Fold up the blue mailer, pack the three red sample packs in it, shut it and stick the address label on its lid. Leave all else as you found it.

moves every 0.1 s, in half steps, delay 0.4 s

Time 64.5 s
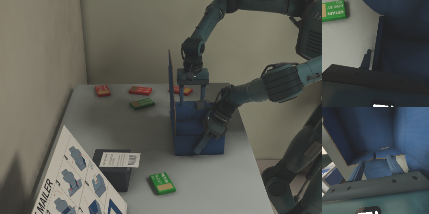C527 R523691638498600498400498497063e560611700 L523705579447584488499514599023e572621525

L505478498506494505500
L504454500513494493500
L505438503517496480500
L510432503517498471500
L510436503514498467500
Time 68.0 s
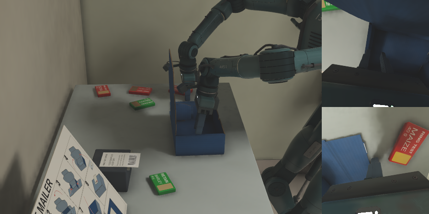C527 R521709682499600503496497600000e570617723 L525691586482598488497511599029e568611532

R490506484
R492506480
R495502484
R497496487
R497488492498500499500
R498478490496500500500
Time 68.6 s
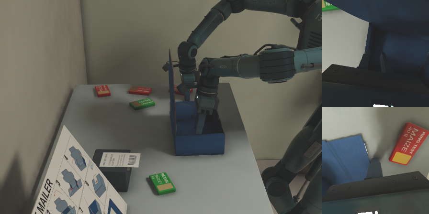C527 R520709681500600503496497600000e569617721 L525691586482598488497512599029e568611532

R497470487494500499500
R497466483494500499500
R497464479
R498462472
R499462466
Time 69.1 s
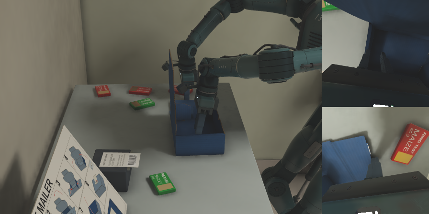C527 R520706679500600502497498600000e570615722 L525691586482598488496512599029e568611532

R499468466
R497490496496500500500
R497516532e514502521
R497554541e507520513
R496574529
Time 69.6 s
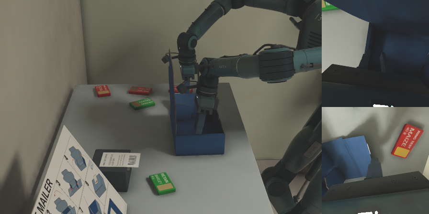C527 R520696675500600501496499600000e570611722 L525691586482598488496512599029e568611532

R498558513
R498522504
hold
hold
hold
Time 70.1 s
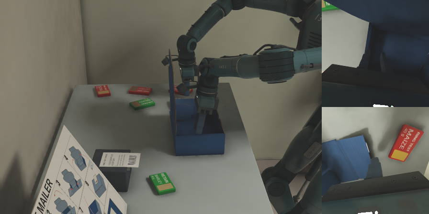C527 R520706681500600499497501600000e571617724 L525691586482598488496512599029e568611532

hold
R496502498
hold
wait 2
R496508489
R496512482
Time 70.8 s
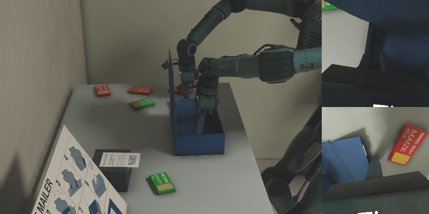C527 R520707681500600499497501600000e571617724 L525691586482598488496512599029e568611532

R497506483496500498500
R497496487491500500500
R498486486482500500500
R500480482476500499500
R500476478471500499500
R500474473470498498510
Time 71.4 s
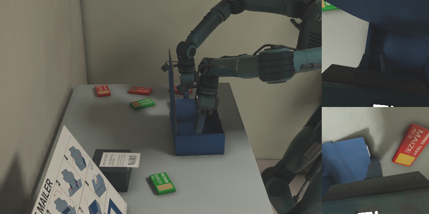C527 R519708679501600498497503600000e570618723 L525691586482598488496512599029e568611532

R499476470471498499509
R500480469479500498520
R502486461487500498500e496496496
R500484455494500499540
R500466460498502508500
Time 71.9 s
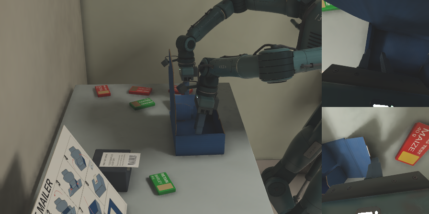C527 R519702676501597476496524597003e575619730 L525691586482598488496512599030e568611532

R500448464499504515536
R499444457499506520500
R499450445498506521530
R497462436497508523500e492472489
R497474431499508524516e487474482
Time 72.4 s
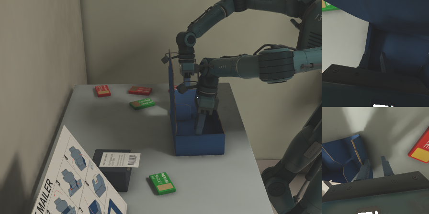C527 R520692667496595469496531595046e576615730 L525691586482598488496512599029e568611532

R498488425500508522500e476484468
R499502423500508522500e470492458
R495516426500506522500
R493526434500506522490
R491538446507506522500
